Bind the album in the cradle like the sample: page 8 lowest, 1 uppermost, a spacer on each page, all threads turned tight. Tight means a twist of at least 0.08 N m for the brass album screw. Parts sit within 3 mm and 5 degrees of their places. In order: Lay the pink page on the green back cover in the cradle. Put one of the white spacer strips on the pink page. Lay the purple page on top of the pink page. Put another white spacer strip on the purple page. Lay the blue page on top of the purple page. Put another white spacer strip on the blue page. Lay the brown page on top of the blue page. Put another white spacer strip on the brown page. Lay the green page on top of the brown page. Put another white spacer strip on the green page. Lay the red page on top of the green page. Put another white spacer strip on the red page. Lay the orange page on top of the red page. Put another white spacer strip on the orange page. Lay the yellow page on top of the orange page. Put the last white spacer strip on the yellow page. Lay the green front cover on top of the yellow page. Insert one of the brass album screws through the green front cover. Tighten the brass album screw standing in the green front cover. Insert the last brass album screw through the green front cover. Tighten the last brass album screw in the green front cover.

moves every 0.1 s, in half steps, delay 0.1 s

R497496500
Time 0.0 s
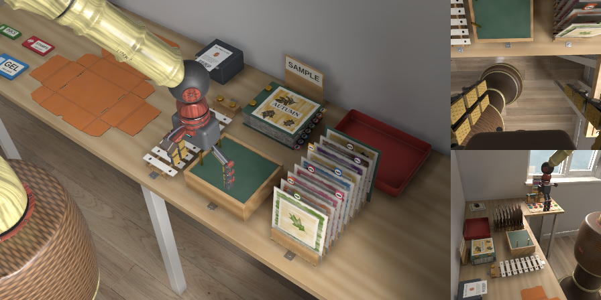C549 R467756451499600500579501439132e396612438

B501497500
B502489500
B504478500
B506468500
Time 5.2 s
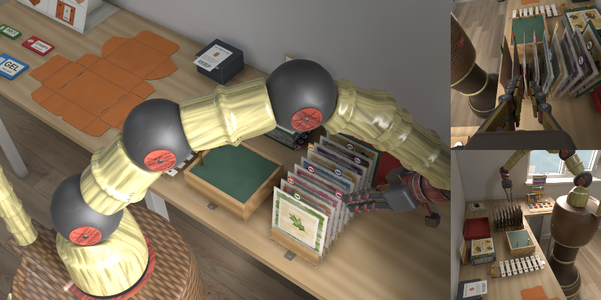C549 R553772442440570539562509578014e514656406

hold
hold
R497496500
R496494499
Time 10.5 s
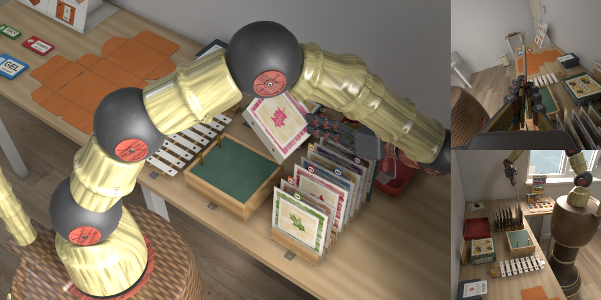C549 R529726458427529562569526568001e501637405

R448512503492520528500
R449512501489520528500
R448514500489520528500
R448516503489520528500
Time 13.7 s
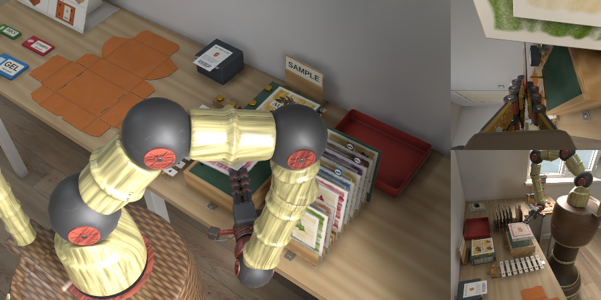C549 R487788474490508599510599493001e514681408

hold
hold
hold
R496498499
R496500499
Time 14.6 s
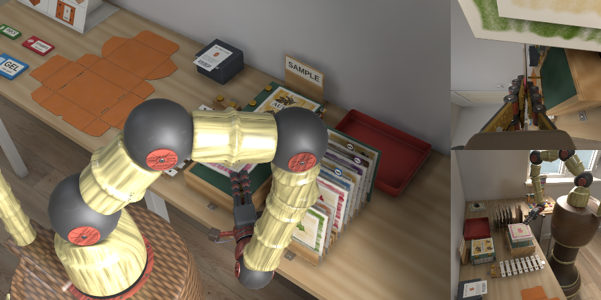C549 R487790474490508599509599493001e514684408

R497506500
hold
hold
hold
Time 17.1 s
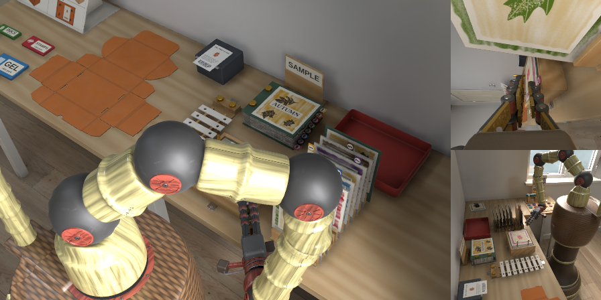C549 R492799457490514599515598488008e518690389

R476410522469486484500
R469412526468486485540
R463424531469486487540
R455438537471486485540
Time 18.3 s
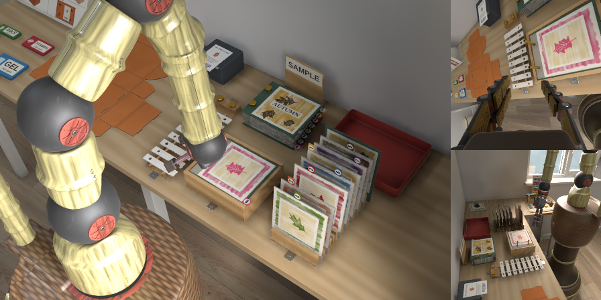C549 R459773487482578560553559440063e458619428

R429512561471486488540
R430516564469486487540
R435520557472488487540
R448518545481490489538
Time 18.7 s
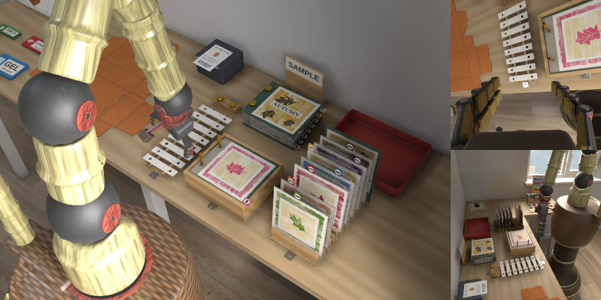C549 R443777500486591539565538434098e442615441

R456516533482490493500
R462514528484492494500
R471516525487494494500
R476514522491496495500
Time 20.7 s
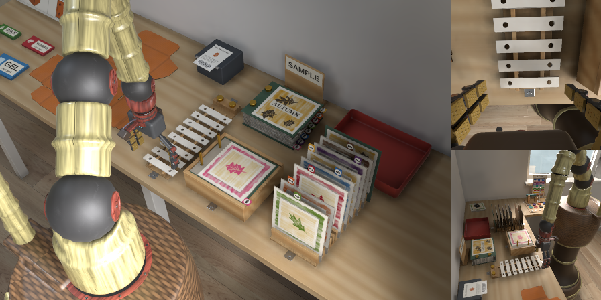C549 R426813515500600500579500439132e424644487

R503498497
hold
hold
R501496498
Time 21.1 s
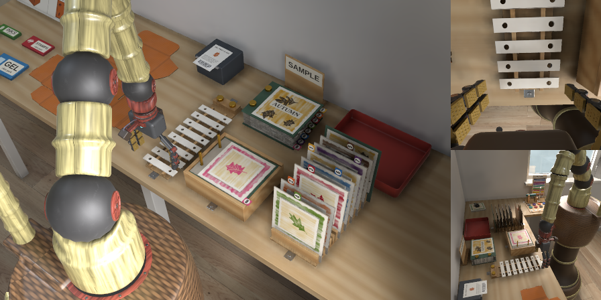C549 R426813515500600500579500439132e425644487

hold
R503500497
R505514494500502500500
R509526492
R507532492501502498500
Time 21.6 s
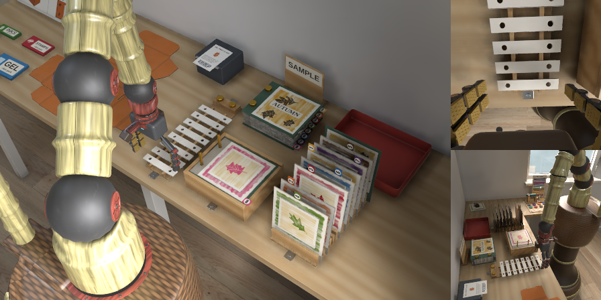C549 R427816515500600500578500438132e425645488

R504530495
R500516497
hold
hold
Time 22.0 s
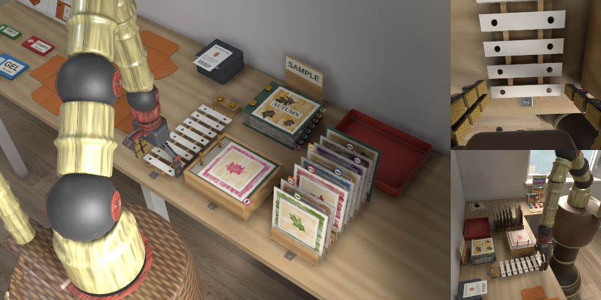C549 R428821515500600500578500437132e426650491

R500496497500500500480
hold
hold
hold
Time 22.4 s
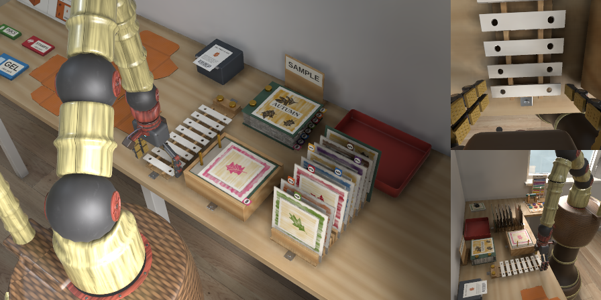C549 R428821515500600500578500437131e426650491

hold
hold
hold
hold
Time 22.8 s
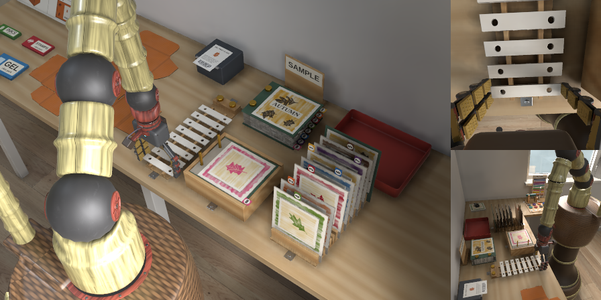C549 R428821515501600500578500437119e426650491

hold
R501496496500500500490
hold
hold
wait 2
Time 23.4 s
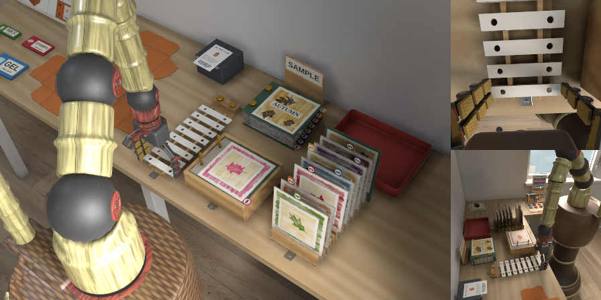C549 R428821514501600500578499437119e426650491

R501480498502498501500
R501464498502496501500
R504456498500486500500
R508456497498476499500
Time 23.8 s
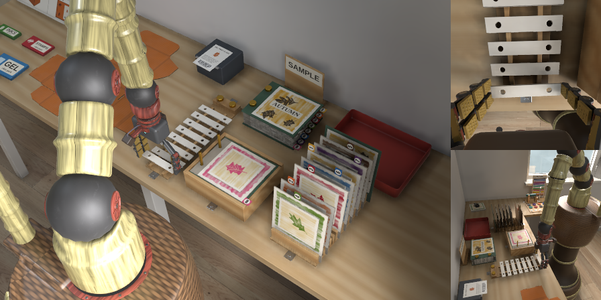C549 R428817515500600501580500440119e426647489

R510456498500470500500
R510456498500466500500
R510454498500466500500
R511454499500466500500
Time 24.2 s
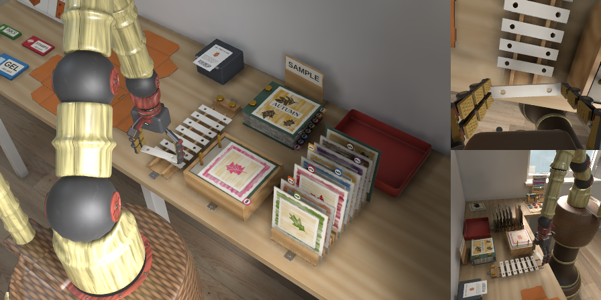C549 R430808514500600500592500461119e427640484

R513454498498464499500
R513456498498464499500
R514458496500464500500
R517460499500464500500
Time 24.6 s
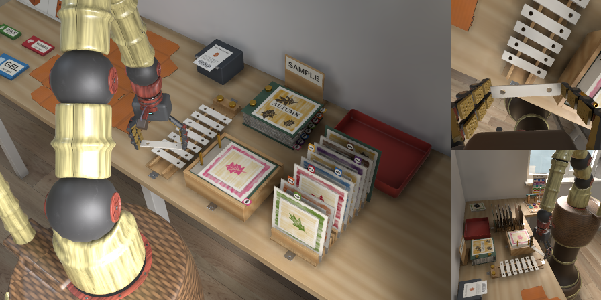C549 R432798515500600500599500487119e428632478

R521466497500464500500
R523470498500466500500
R524472497500466500500
R525474498498466499500
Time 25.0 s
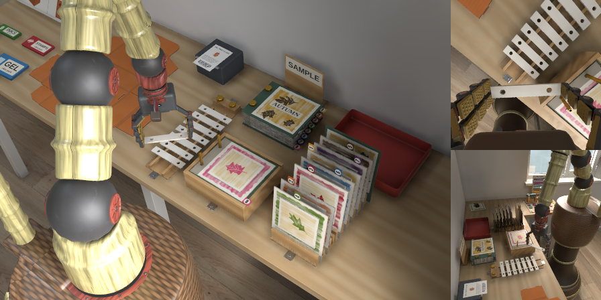C549 R437792514499600500599501514119e431627473

R530480496498466499500
R532484496500466500500
R534488497500466500500
R537492497500468500500
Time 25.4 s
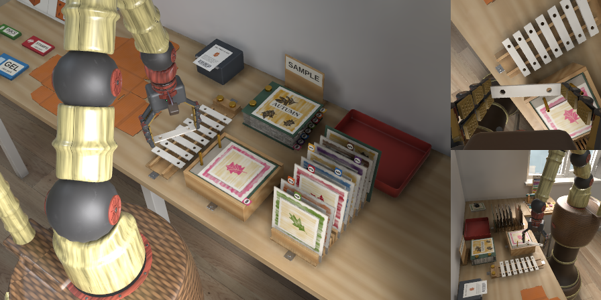C549 R443788514499600500592501540119e434625470

R539496497501468498500
R542498497501466498500
R544496495500466500500
R544498495500466500500
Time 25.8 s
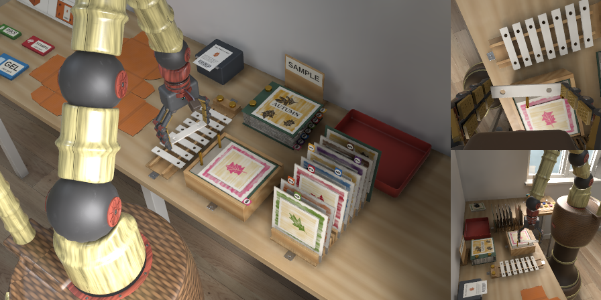C549 R452788514499600500579501562119e439625469

R542502497501468498500
R538506496500474497500
R530514496498484499500
R521520497
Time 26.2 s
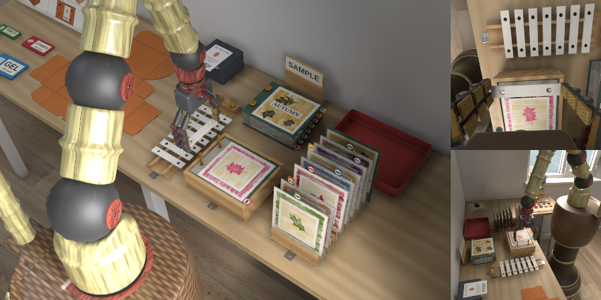C549 R461789514499600499563501578119e445627469

R513514498501498498500
hold
hold
hold
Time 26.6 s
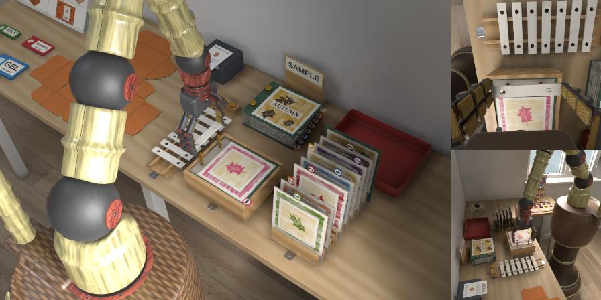C549 R463792514500600500562500579119e447629471

hold
hold
R512504486500502500500
R518510476
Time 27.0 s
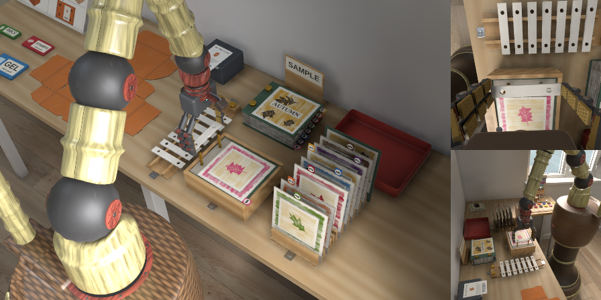C549 R463792514500600500562500579119e447629471

R514510480
R507506492
R500508497
R498512499
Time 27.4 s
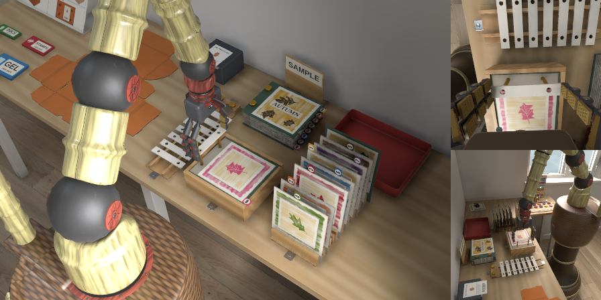C549 R466795511500600500562500578119e450630471

hold
hold
hold
hold
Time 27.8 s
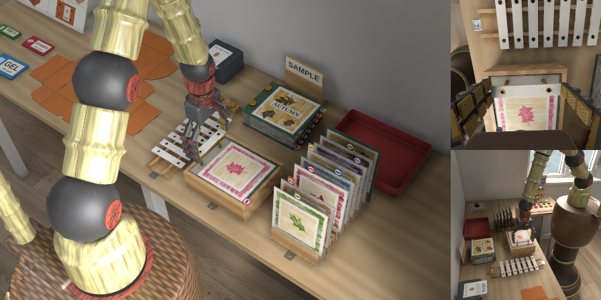C549 R465797511500600499562500578119e450632472

hold
hold
R500516497
R500536497
R500544497
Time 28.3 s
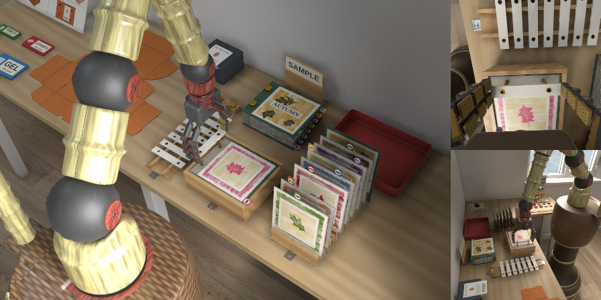C549 R465798511500600499562500578119e450633473

R501538498502500501510
R501522498502500501509
hold
hold
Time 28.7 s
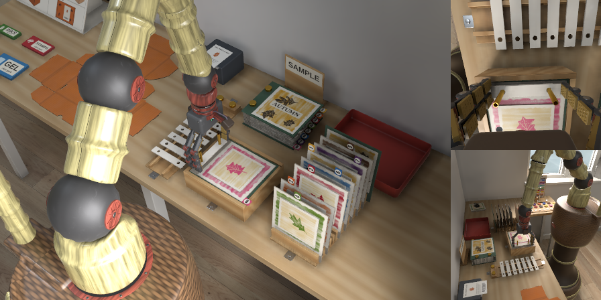C549 R466807511499600499562501578119e453639478

hold
hold
hold
hold
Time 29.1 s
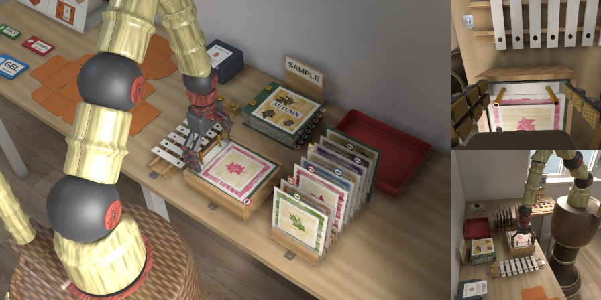C549 R465806511499600500562501578128e453639478

R500448497
R503402497
R516386490503502503500
R533398480503502508460
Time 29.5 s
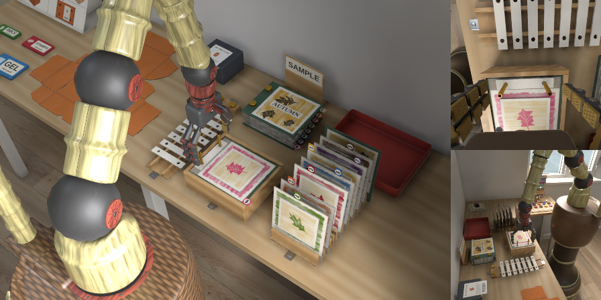C549 R466797511500600500562500578128e450632472

R555408476505500512460
R572418472508500515460
R578422464510502516500
R579422463510502516500
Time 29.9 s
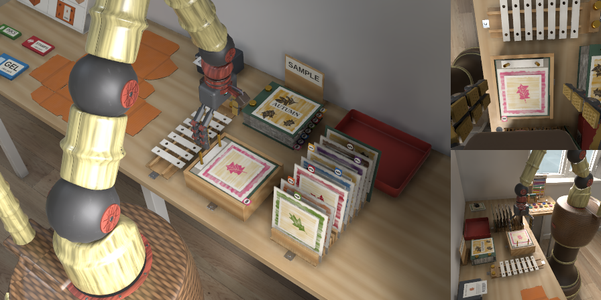C549 R476777507492600505563501578128e455619455

R579428463510500516500
R579440463510500516460
R585452462510502516460
R592464460510502516460
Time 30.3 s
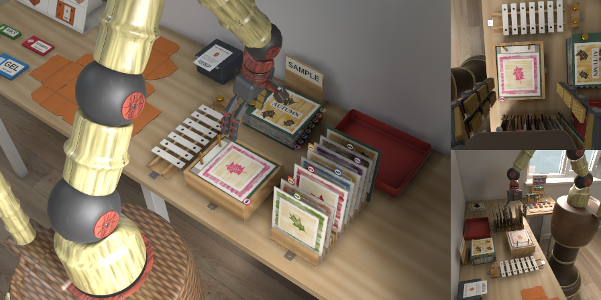C549 R493762499479597513563503578106e463614441

R596476459510500516460
R599488458510500516460
R600496457510502516460
R600500457510502516460
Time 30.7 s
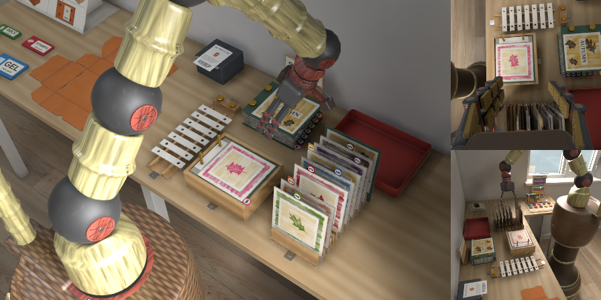C549 R514757491467592521563505578080e477618434

R602500458510500516460
R602500458510500516460
R599502458510502516460
R596504459510502513468
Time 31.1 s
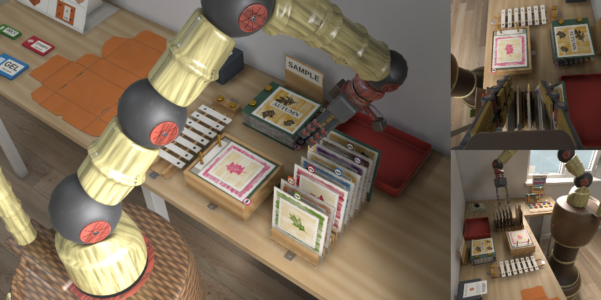C549 R537757482455585528562507578046e495630429

R588508462510502513500
R580516466510502513500
R567530465507502511500
R554544465506500508500
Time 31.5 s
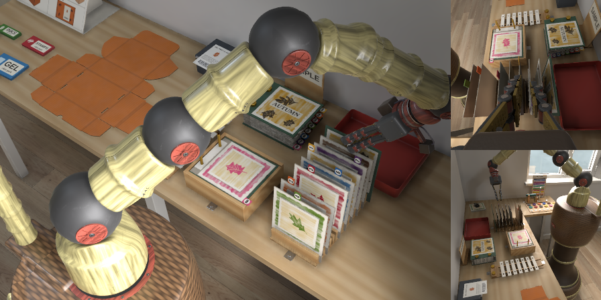C549 R558759473446577535562509578014e512647423

R544554467506500508500
R537554469505502507500
R518534482503502503500
R502508494
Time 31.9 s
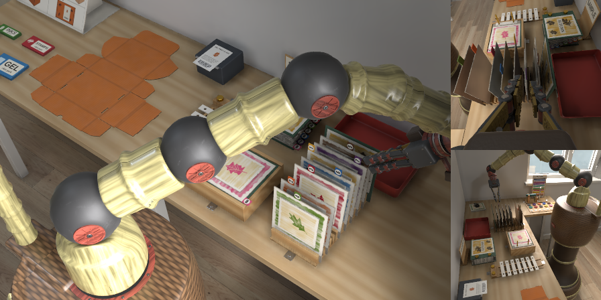C549 R569770466441571538562510578014e523666419

hold
R493494502500500500500
R497498500
hold
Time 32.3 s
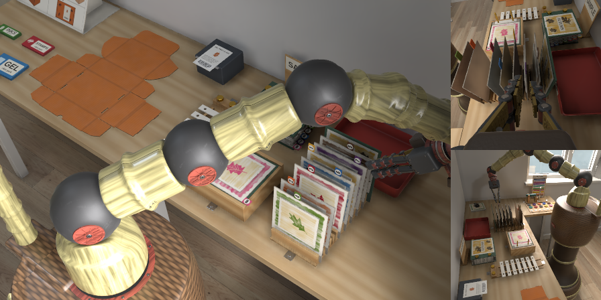C549 R570771465441570539562509578014e523667418

R497498500
R486508507
R475518513
R470524516
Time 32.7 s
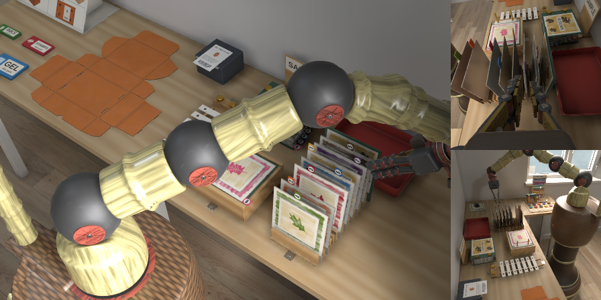C549 R569773465440570539562509578014e523668419

R471524515
R473526513
R475524513
R482512508
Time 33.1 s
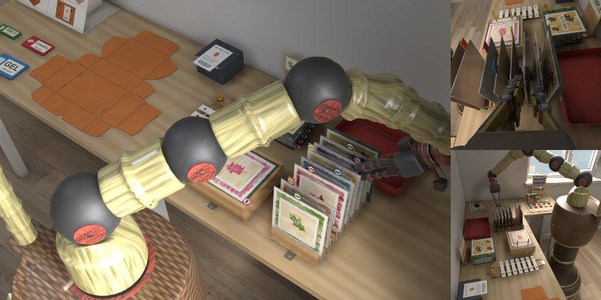C549 R564779469440570539562509578014e523668421

hold
hold
R497498497498500499486
hold
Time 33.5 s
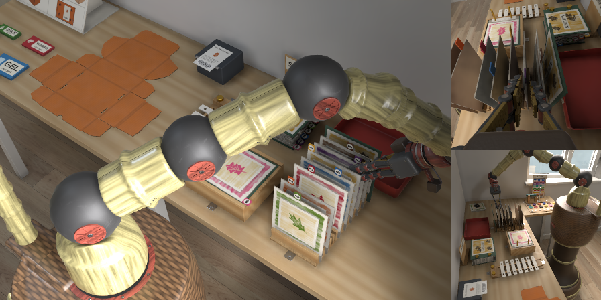C549 R562781470440570539562509578014e523668422

R497496500
hold
hold
hold
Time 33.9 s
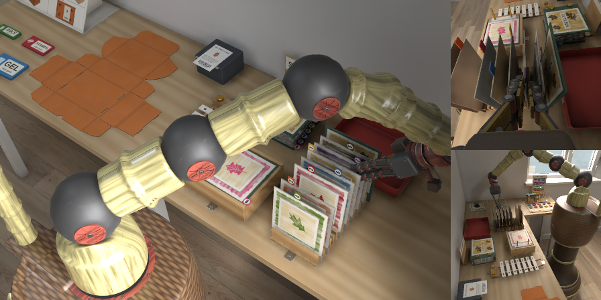C549 R562781470441571538562510578003e522667422

hold
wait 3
R496496499500500500500
hold
hold
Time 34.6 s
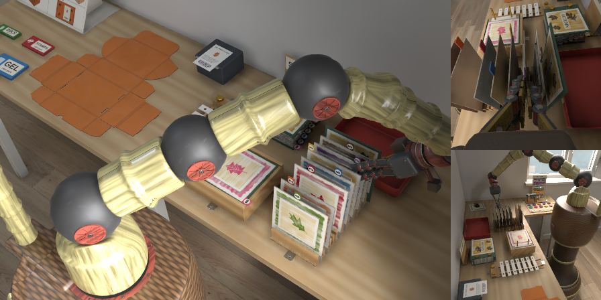C549 R562781470441571539562509578001e522667422

hold
hold
R494496500
R493494499
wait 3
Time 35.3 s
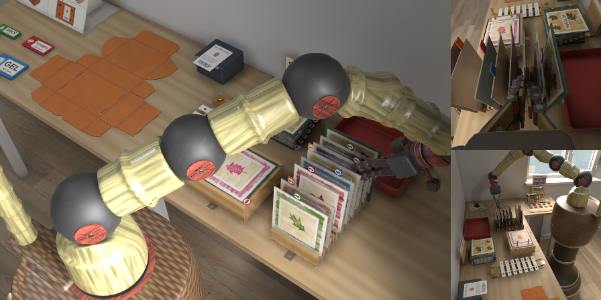C549 R561781470441571539562509578001e522667422

R496476502
R496454505502500504500
R495428509505502507500
R491412513509502511500
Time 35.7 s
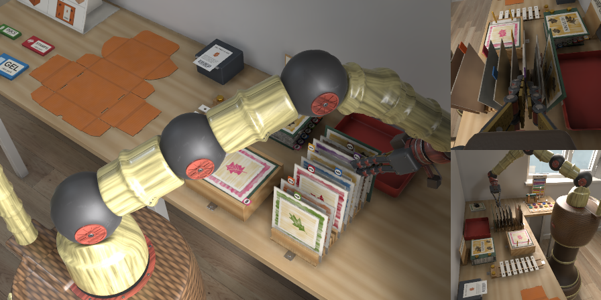C549 R561776471440570539562509578001e521664422

R490400518513502516500
R487396521514502517500
R487396521516502519500
R487394521516502519500
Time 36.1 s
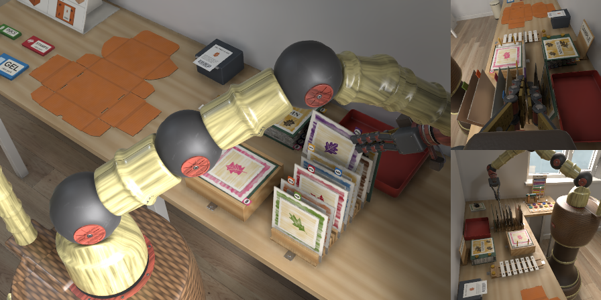C549 R560757474435561545562509578001e519658421

R486394520514502520500
R483396520513502519500
R474412515510504519500
R464434508509508521500
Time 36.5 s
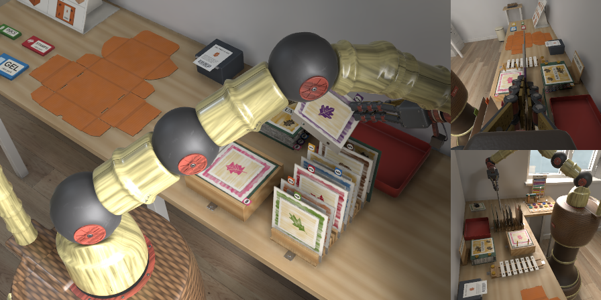C549 R557734479428547552562510578001e516653420

R446464498503512524500
R430488487496516526500
R421502482492520528500
R419510481491520529500
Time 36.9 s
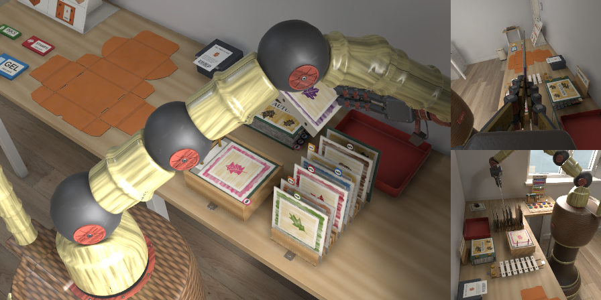C549 R547726479427533559567519572001e512645417

R419512481491520529500
R419514483489518528500
R418514482489520528500
R416516481491520529500
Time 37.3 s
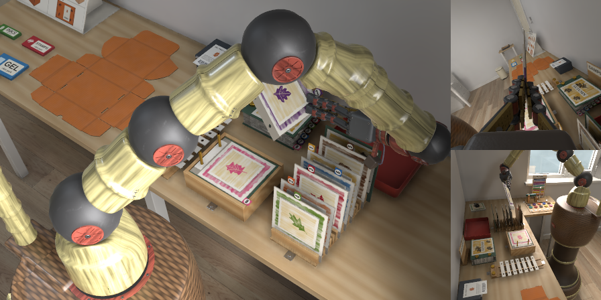C549 R530729475431522569571538559001e507637413

R419518481491520529500
R424522485489520528500
R430526487489520528500
R435530489491520529500
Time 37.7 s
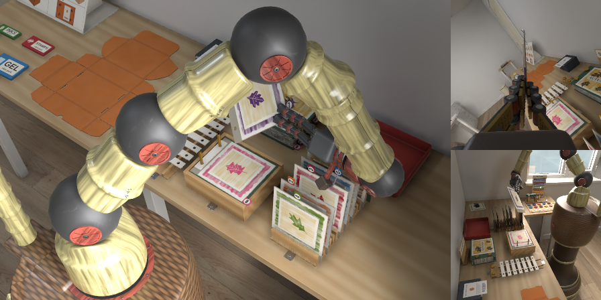C549 R513733472440513579569557544001e503634409

R441534492491518529500
R447536491489518528500
R453540494491520526500
R457544498491520526500
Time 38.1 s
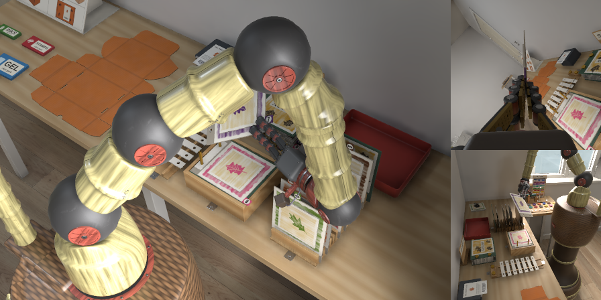C549 R500741470450507586560574529001e505637406

R463548500491518526500
R469552502491518526500
R475556505492518525500
R479560506490520523500
